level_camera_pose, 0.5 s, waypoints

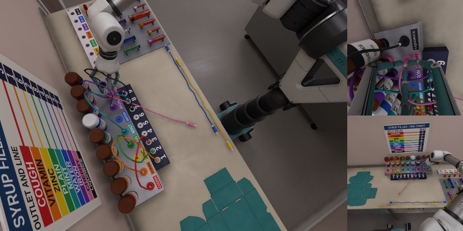R -257 693 290, -29 90 -33, 95 22 -22, 15, tips 0 -15 198, 13 7 198, -11 5 198. Base. Camera 784, 6 96 26, 100 -7 0
R436673323471590467595522478015t500500500i500500500m500500500 B500500500

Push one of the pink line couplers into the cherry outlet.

R437673323471590467595522478032t500494501i505503501m489507502
